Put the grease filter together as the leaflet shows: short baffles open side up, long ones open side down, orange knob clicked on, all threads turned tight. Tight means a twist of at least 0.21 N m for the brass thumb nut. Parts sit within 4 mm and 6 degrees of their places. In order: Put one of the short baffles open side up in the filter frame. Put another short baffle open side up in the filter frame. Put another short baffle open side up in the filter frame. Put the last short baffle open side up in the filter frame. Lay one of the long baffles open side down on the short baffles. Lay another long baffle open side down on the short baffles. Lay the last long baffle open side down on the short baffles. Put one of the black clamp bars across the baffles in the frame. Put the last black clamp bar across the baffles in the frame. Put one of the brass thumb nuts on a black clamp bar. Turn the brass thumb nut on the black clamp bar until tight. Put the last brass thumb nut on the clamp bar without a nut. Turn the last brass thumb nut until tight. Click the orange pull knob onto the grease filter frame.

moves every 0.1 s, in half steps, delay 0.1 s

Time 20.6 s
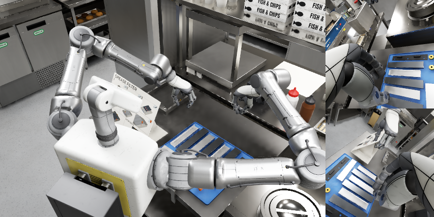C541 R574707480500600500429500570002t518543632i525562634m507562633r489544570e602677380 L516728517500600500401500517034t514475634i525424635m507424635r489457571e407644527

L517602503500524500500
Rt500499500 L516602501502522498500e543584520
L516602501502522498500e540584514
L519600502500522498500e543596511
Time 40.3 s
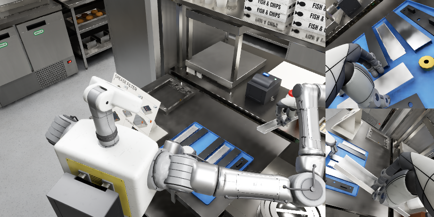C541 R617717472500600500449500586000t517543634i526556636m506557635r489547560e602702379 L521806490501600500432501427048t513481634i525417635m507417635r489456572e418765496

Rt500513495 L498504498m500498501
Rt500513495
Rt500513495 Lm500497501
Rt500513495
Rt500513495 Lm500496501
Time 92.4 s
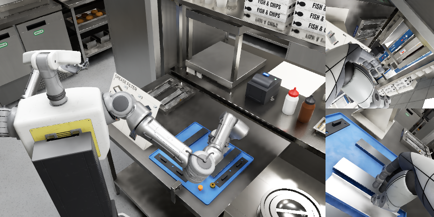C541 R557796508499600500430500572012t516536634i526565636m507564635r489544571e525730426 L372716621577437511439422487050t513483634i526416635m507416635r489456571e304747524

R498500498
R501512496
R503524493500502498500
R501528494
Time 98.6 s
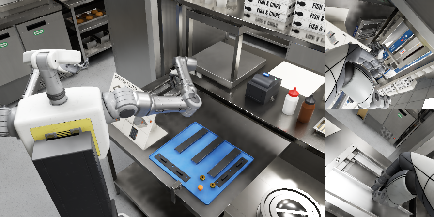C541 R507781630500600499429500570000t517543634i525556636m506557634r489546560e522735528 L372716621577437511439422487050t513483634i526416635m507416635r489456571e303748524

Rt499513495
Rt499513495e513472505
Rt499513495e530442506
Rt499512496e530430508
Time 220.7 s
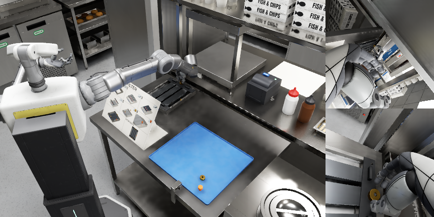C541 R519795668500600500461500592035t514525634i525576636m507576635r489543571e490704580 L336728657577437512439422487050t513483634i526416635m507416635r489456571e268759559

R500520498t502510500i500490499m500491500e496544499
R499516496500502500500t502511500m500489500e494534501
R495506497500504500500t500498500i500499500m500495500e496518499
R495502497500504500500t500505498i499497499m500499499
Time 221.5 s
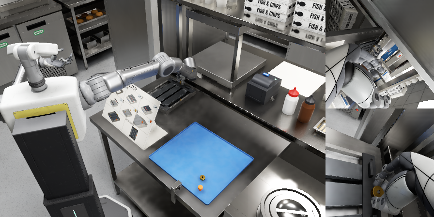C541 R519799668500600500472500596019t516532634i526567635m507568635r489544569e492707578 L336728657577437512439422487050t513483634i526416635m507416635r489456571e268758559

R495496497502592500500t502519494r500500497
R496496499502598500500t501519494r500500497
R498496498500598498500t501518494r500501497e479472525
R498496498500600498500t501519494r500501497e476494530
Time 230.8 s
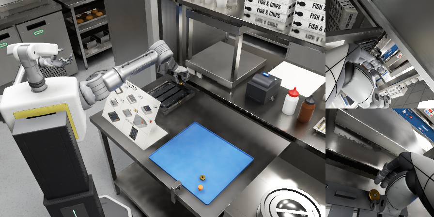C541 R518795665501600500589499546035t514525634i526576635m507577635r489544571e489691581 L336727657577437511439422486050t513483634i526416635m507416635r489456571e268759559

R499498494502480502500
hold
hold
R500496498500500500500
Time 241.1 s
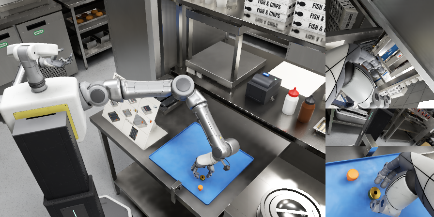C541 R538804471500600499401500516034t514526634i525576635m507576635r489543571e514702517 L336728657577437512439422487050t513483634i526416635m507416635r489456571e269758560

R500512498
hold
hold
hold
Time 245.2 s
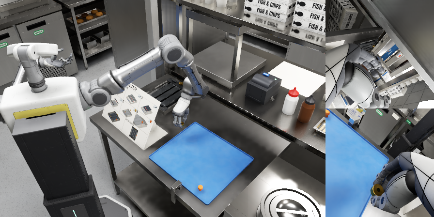C541 R514786551500600500437500423019t516534634i526570635m507568635r489547560e502663538 L336728657577437512439422487050t513483634i526416635m507416635r489456571e268758560

R458496570500464502500t501520493
R457496568500462500500t501520493
R457496566500462500500t501520493
R460494564500464500500t501520493
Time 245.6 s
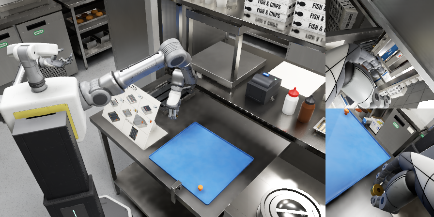C541 R505786567500600500461500408019t516534634i526569635m507568635r489547560e504669540 L336728657577437512439422487050t513483634i526416635m507416635r489456571e268758560

R462494561500464500500t501520493
R461494559500462500500t501520493
R461494557500462500500t501520493
R462494553500462500500t501520493e501550533
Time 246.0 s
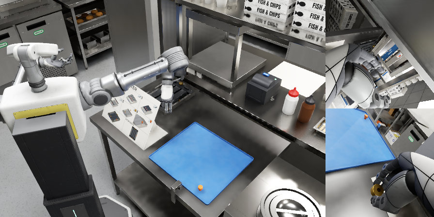C541 R497785581500600499489499401019t516534634i526569635m507568635r489547560e507680543 L336728657577437512439422487050t513483634i526416635m507416635r489456571e268758560

R464494551502462500500t501520493e497548535
R464492551502462500500t501520493e495550536
R467492546500462500500t501520493e492548539
R468492543500462500500t501520493
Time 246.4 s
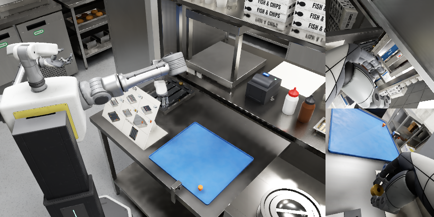C541 R489784593500600500518500402019t516534634i526569635m507568635r489547560e507690550 L336728657577437512439422487050t513483634i526416635m507416635r489456571e268758560

R468492542500464500500t501520493
R469492537502464500500t500520493
R471492535502462500500t500520493
R471490535500462500500t500520493
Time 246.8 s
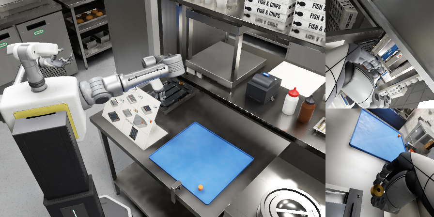C541 R483783602499600500545500410019t516534634i526569635m507568635r489547560e504696557 L336728657577437512439422487050t513483634i526416635m507416635r489456571e268758559

R473490534500462500500t500520493
R473492534502462500500t500520493
R474494532502462498500t500520493
R474498532500462498500t500520493
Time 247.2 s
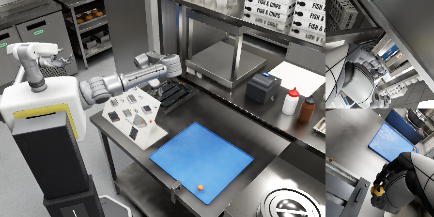C541 R477781610500600500569500427019t516534634i526569635m507568635r489547560e502700563 L336728657577437512439422487050t513483634i526416635m507416635r489456571e268758559

R474500532500464500500t500520494
R477508527502466500500t500520494
R482514522502470500500t500520493
R487518517500476500500t500518494i498490497m500492496
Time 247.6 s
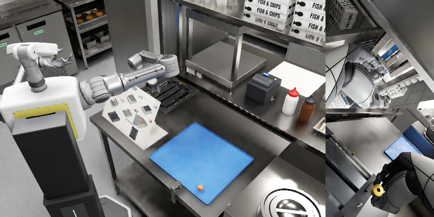C541 R472783617500600499585500448019t516533634i526569635m507568635r489547560e499703568 L336728657577437512439422487050t513483634i526416635m507416635r489456571e268758559

R492518512500482500500t500520493i498489497m500491496
R495510505502490500500t500517495i499491498m500492497
R498500498502496500500t499514496i499492498m500494498
Rt499513496
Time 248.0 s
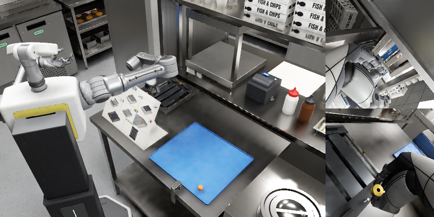C541 R471786620500600499591500458020t516533634i526569635m507568635r489547560e497706570 L336728657577437512439422487050t513483634i526416635m507416635r489456571e268758559

Rt499513496
R497500496t499513496
R495514495t499514496
R492526491502500502500t499514496
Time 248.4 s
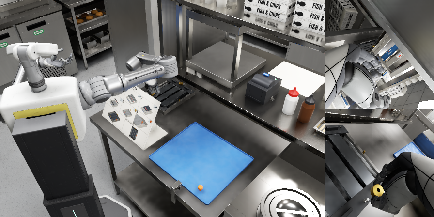C541 R471787620500600500591500458020t516533634i526569635m507568635r489547560e497706570 L336728657577437512439422487050t513483634i526416635m507416635r489456571e268758559

R492532493t499514496
R497530495t499514496
R499522496t499514496
R498514498t499514496
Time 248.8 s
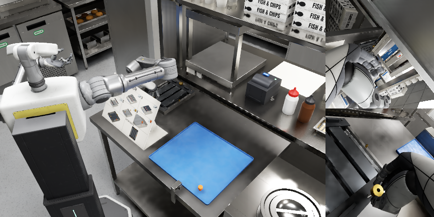C541 R470794619499600500591501458020t516533634i526569635m507568635r489547560e497709570 L336728657577437512439422487050t513483634i526416635m507416635r489456571e268758559

R498510498t499514496
R497510496t499514496
Rt499514496
R500500498t499514496
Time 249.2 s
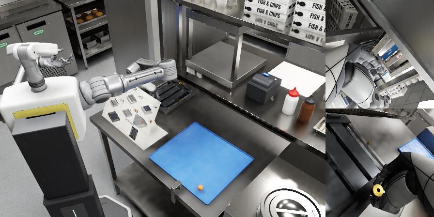C541 R470797619499600500591501458020t516533634i526569635m507568635r489547560e496711571 L336728657577437512439422487050t513483634i526416635m507416635r489456571e268758559

Rt499514496
Rt499514496
Rt499514496
R497502496t499514496
R499508496t499514496
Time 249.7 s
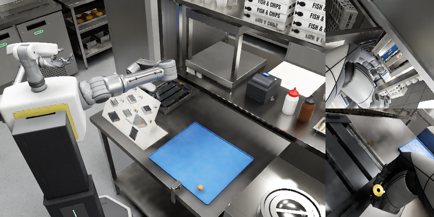C541 R470797619499600500591501458020t516533634i526569635m507568635r489547560e496712571 L336728657577437512439422487050t513483634i526416635m507416635r489456571e268758559

R500510498t499514496
R500506498t499514496
R499502496t499515495
Rt499515495
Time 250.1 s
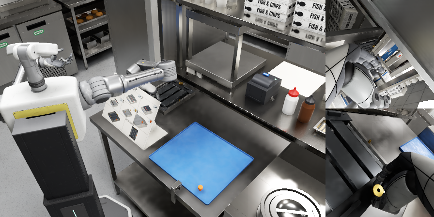C541 R470799619499600500591501458020t516533634i526569635m507568635r489547560e496713571 L336728657577437512439422487050t513483634i526416635m507416635r489456571e268758559

R500500498t499514496
Rt500516495i499492497
Rt500519494i498490497m499492497
R500498498500504500500t500520494
R500498498500510500500t500519494
R498498498500518500500t500519494i499491497
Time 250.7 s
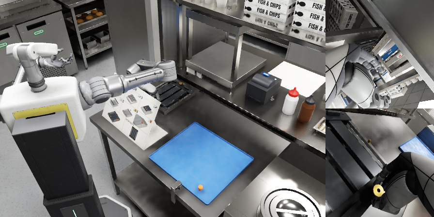C541 R470799619499600500590501456020t516532634i525569635m506568635r489547560e496713571 L336728657577437512439422487050t513483634i526416635m507416635r489456571e268758560

R498498498500530500500t500519494m500493497
R498500498500562500500t499515496i499492498m500494498e485516517
R500500498500594500500t499513496i499494498m500495498
R500498500500608500500t499515496i499493498e485512517
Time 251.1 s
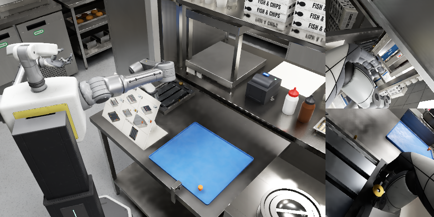C541 R470799619500600501569501428020t516532634i526569635m506568635r489547560e494715573 L336728657577437512439422487050t513483634i526416635m507416635r489456571e268758560

R500498500500610500500t499518495i498492498m500494498
R500498500500610500500t500518494i498491497m500493497
R502498498500610502500t499517494
R502500498500610502500t499517495
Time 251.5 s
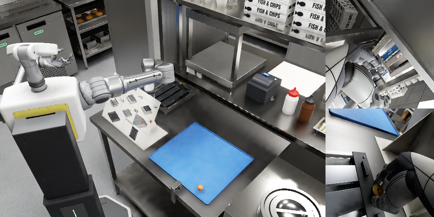C541 R470799620500600500494500400020t516533634i525569635m506568635r489547560e493718573 L336728657577437512439422487050t513483634i526416635m507416635r489456571e268759560

R502498498500610502500t499517494
R502498498502610500500t499518495
R504498497502610500500t499518495
R503498495502612502500t499517495
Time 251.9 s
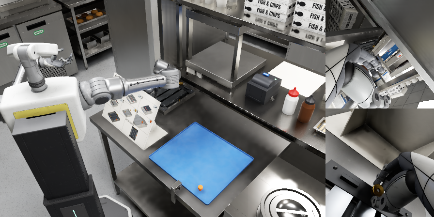C541 R470800620501600500423501437020t516533634i525569635m506568634r489547560e499720564 L336728657577437512439422487050t513483634i526416635m507416635r489456571e268759559

R503498495502612502500t499517494e541464422
R503498495502610502500t499517494
R501498496502610502500t499517494
R501498494502610502500t499517495
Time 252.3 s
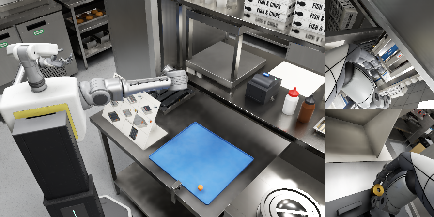C541 R471800620500600500401500515020t516533634i526569635m506568635r489547560e508712547 L336728657577437511439422487050t513483634i526416635m507416635r489456571e268758560

R501498494502610502500t499517495
R499498494502606500500t499517495
R497498495502598500500t499517495
R499498496502568500500t499517495
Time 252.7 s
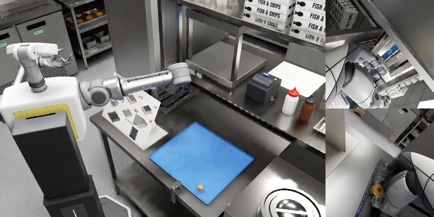C541 R471800619500600499442500581020t516533634i526569635m506568635r489547560e511697537 L336727657577437511439422486050t513483634i526416635m507416635r489456571e268758560

R499496496502528500500t499517495
R499496496502506500500t499517495m500493498
Rt499517495
Rt498510497i499494499m500496499
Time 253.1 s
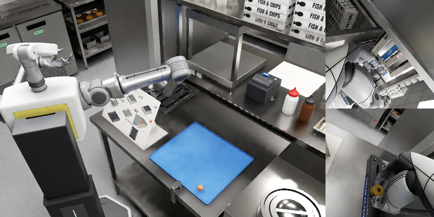C541 R471800619500600500461500592020t516533634i526569635m507568635r489547560e510690539 L336728657577437512439422487050t513483634i526416635m507416635r489456571e269758560

R499498496500498500500t499505499i500497499m500498499
R499498496500496500500t500499500i500500499m500500499
R501486496500486500500i500501500
R501470496500474500500m500501500
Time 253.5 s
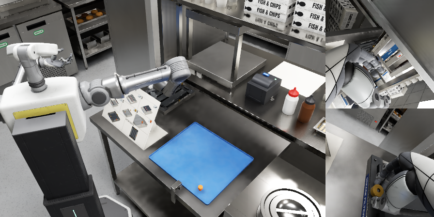C541 R471799619500600500458500591022t515531634i526570634m507569635r489547560e510691539 L336728657577437512439422487050t513483634i526416635m507416635r489456571e269758560

R499470496500446500500t500500499i500501500m500501500
R499484494502412500500t500498500i500502500m500503500
R501494496502394500500t499494500i500505500m500506500r500498505
R502498498500390500500m500505501r500497507
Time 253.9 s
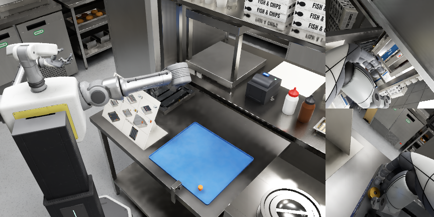C541 R471795619500600501420499560025t515530634i526572635m507571634r489547561e511696536 L336727657577437512439422486050t513483634i526416635m507416635r489456571e268758560

R498498500498390500500m500504501r500497507
R496498499498390498500r500499506
R495496497498390498500
R497496496498390498500
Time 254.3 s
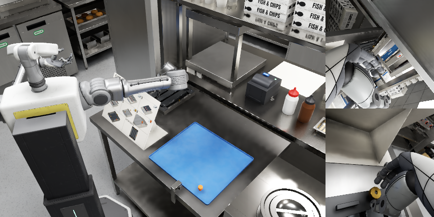C541 R471795619499600502402500482034t515526634i526576635m507576635r489543570e508711547 L336728657577437512439422487050t513483634i526416635m507416635r489456571e269758560

R498496498500388498500r500500501
R498496498499388496500
R498496498499390496500
R498496500499390496500
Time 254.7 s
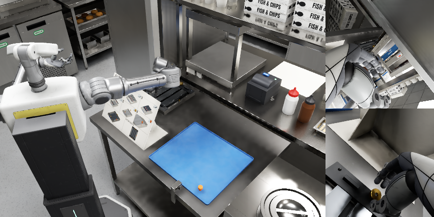C541 R471795619499600501447500415034t514525634i526576635m507576635r489544571e500718563 L336728657577437512439422487050t513483634i526416635m507416635r489456571e268758559

R498496500499388496500
R496496499499388496500
R498496498499390496500e484470530
R500496498502390498500
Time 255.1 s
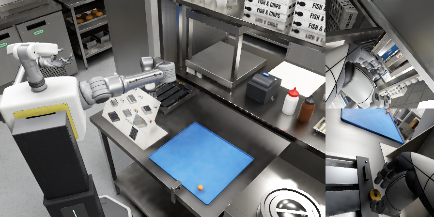C541 R471795619499600501527501404034t514525634i526576635m507576635r489544571e495716572 L336728657577437512439422487050t513483634i526416635m507416635r489456571e268758559

R500496498502388498500
R497496496500392498500
R498496498500424498500
R498496498500468498500
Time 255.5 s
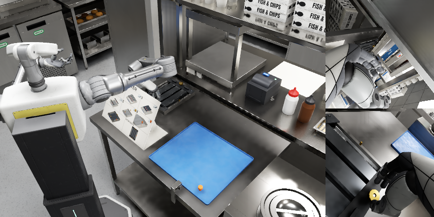C541 R471795619499600500588501452034t514525634i526576635m507576635r489544571e496708572 L336728657577437512439422487050t513483634i526416635m507416635r489456571e268758559

hold
hold
R496512499i500501501m500499500
R492522502502502500500t500503501i500497501m500496500
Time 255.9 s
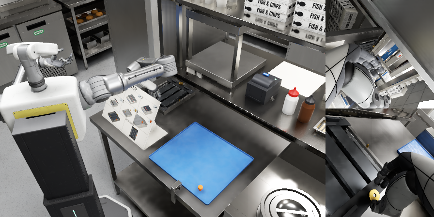C541 R471795619500600500591500458034t514525634i526576635m507576635r489544571e496706572 L336728657577437512439422487050t513483634i526416635m507416635r489456571e269758559

R494520499t501506500i500494500m500492500
R498510498500504500500t501509501i500490500m500490500
Rt502511500i500490500
R498500498500506500500t500499500i500494500m500500499
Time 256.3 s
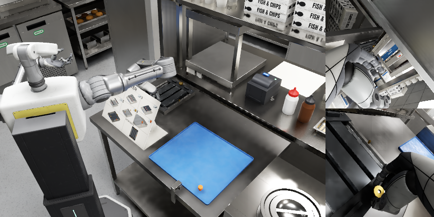C541 R470799620500600500590500456022t515531635i526568636m507569636r489544571e495709573 L336728657577437512439422487050t513483634i526416635m507416635r489456571e268758559

R497500496500516500500t501504499i499498499m500497499
R497500496500530502500t501511497i499495498m500493498r500500499
R498498498500562502500t502519494i498492497m500490496r500500497
R498498498500592500500t502523492i498489496m499488495
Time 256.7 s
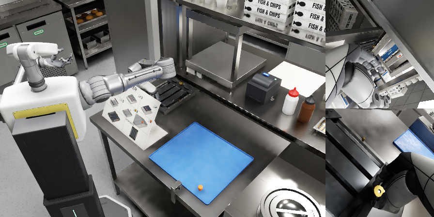C541 R470800620499600500581501441020t515532635i526567636m507569636r489544570e494711574 L336728657577437512439422487050t513483634i526416635m507416635r489456571e268758559

R498498498500606500500t502522493r500500497
R499498496500608500500t502521493r500500497
R497498496500610500500t502520494m500487495r500500497
R497498496502610500500t502521494r500500497
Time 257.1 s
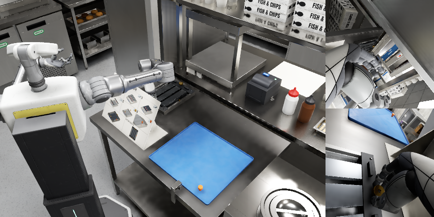C541 R470800620500600500514500401018t516533634i526566635m506569636r489544566e493717574 L336728657577437512439422487050t513483634i526416635m507416635r489456571e268758559

R497498496502608502500t502521493m500488495r500501497
R498498498500608502500t502521493r500501497
R498498498500608502500t502521493i498490497r500501497
R498498498502608502500t502521493r500501498
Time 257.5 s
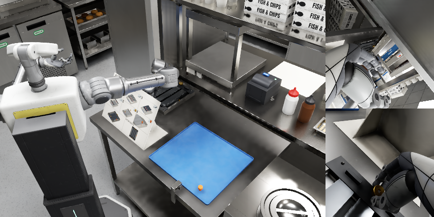C541 R470800620500600500436500423018t516533634i526566635m507568636r489545562e497720567 L336728657577437512439422487050t513483634i526416635m507416635r489456571e268758559

R500498498502610500500t502521493
R500496498500610502500t502521493r500502499
R500498498502610502500t502521493
R500498498502608500500t502521493e530442430
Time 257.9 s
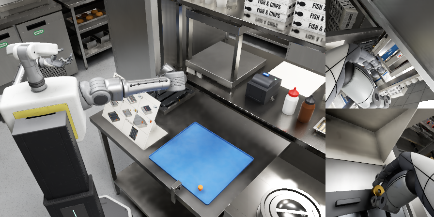C541 R470800620500600499400500495018t516533634i527566636m507569636r489546561e506716551 L336728657577437512439422487050t513483634i526416635m507416635r489456571e268758559

R500496498502608500500t502521493
R500496498502606502500t502520493
R500498498502596502500t502521493
R498498498502584500500t502521493
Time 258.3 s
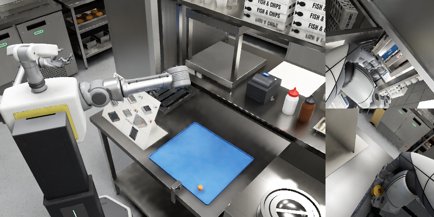C541 R470800620499600499427500569018t516533634i527566636m507569636r489547560e511702538 L336727657577437512439422487050t513483634i526416635m507416635r489456571e268759560

R497496496502568498500t502521493
R500496498502538498500t502521493
R500496498502512500500t502521493
R501496496t502521494
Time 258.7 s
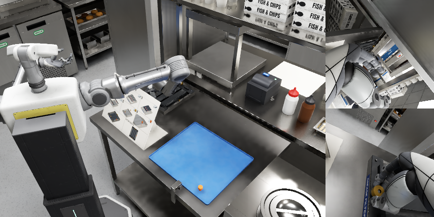C541 R470800620500600500461500592018t516532634i526565635m507568635r489547560e509690541 L336728657577437512439422487050t513483634i526416635m507416635r489456571e268759560

Rt502522493
Rt502521493
Rt501514496i498493498m500492497
R501496496500496500500t500503499i500498499m500498499
R501492496500490500500t500499500i500501500m500501500
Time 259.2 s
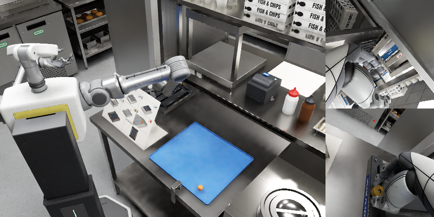C541 R470800620499600500461500592019t516532634i526566636m507568636r489547560e510691540 L336728657577437512439422487050t513483634i526416635m507416635r489456571e268759560

R501478496502478500500
R499468496502460498500i500501500
R499476496500428498500t500500499i500501500m500501500
R499490496500402500500t500497500i500504500m500504500r500499501
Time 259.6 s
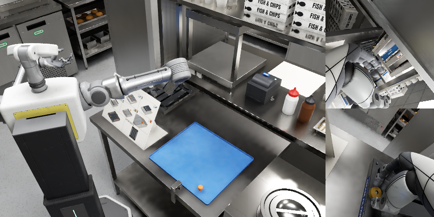C541 R470796620500600501446499584022t515531635i527568636m507570636r489547560e510692537 L336728657577437512439422487050t513483634i526416635m507416635r489456571e268759560

R502498498500392500500t499494500i499508500m500507500r500498505
R502500498500390500500r500497507
R497498496498388500500r500498507
R495496497498388498500r500499506
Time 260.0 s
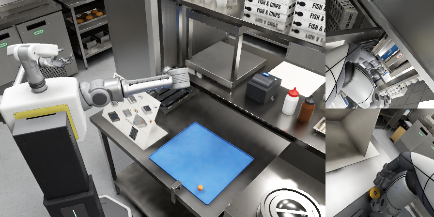C541 R470795620500600502403499524033t515526634i526575636m507576636r489545565e510707542 L336728657577438512439422487050t513483634i526416635m507416635r489456571e268759560

R497496496498388498500
R497496496498388498500
R498498498499388496500r500500501
R498498498499390496500
